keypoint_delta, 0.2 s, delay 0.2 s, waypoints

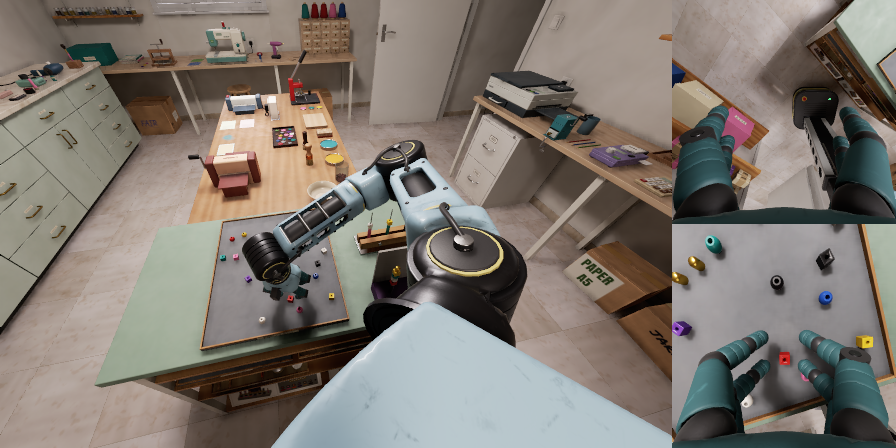R -119 571 320, 4 97 25, 99 0 -14, 31, tips 19 -24 131, 19 24 131, -19 24 131, -19 -24 131. L -469 261 -136, 0 100 0, 58 0 81, 112, tips 19 66 131, 19 -66 131, -19 -66 131, -19 66 131. Base. Head -54 46. Camera 620, 0 72 70, 100 0 0

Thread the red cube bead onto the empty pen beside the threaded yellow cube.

R500516502514500498486500502t500507500i500492500m500494500r500506500 L500501501 B500500500
